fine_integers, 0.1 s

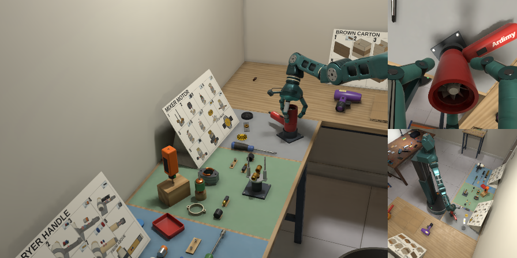R 451 -373 112, 0 0 -100, -33 -94 0, 65, tips 0 -41 152, 36 21 153, -35 20 152. Base. Camera 427 1411 1134, 22 -83 -52, -97 -21 -8
45098,-37297,11190,30968,-5229,-21,6510,0,-4077,15223,3572,2063,15266,-3509,2026,15227,0,0,0

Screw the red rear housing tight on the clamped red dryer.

45080,-37291,11170,30963,-5246,-22,5525,0,-3581,15223,3126,1814,15266,-3161,1827,15227,-1,0,-3
